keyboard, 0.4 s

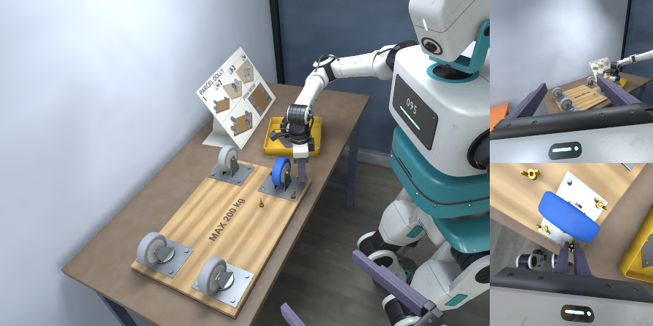R 73 867 924, 0 100 0, 8 0 100, 13. L 48 492 285, -54 7 84, 84 -3 55, 128. Base. Camera 919, -10 64 76, 99 15 0

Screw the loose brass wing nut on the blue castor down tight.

R> d1 r17 s4 q10
